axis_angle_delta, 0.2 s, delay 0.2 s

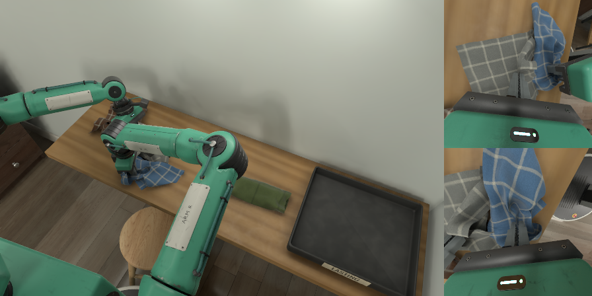R 532 77 21, 1 0 -100, -95 -32 -1, 5. L 642 101 53, -21 -36 -91, -97 14 17, 2. Base. Camera 85 -393 927, 57 18 -80, 31 -95 0

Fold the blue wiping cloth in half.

right position: -0.6 -0.1 -0.1; rotation: -0.30 0.88 0.38 0.8; gripper: 0.7
left position: 0.3 0.1 0.2; rotation: 0.18 -0.97 0.16 0.6; gripper: 0.0
base: 0.0 0.0 0.0
